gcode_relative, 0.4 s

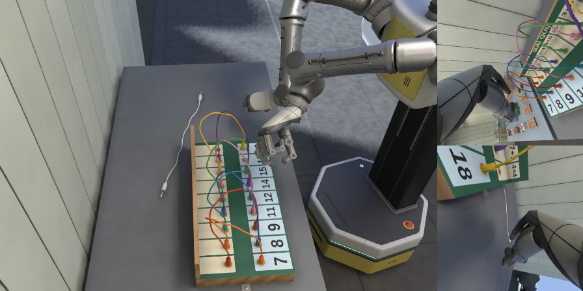R 602 -148 90, -5 -71 -71, 99 -12 5, 11, tips 17 32 122, 18 70 123, 7 47 80, -11 43 71. L 722 294 281, 8 70 -71, -100 7 -5, 11, tips 17 -31 122, 18 -70 124, 7 -47 80, -11 -43 71. Base. Camera 1099 914 1056, -23 -67 -71, -95 32 0

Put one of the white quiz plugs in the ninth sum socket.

T1 G91 G1 X0.0 Y0.0 Z0.0 A0.0 B0.0 C0.0 S10.5
T2 G91 G1 X0.1 Y-0.3 Z0.0 A0.0 B0.0 C0.0 S10.9
M100 (base) 77.3 -15.8 -5.7
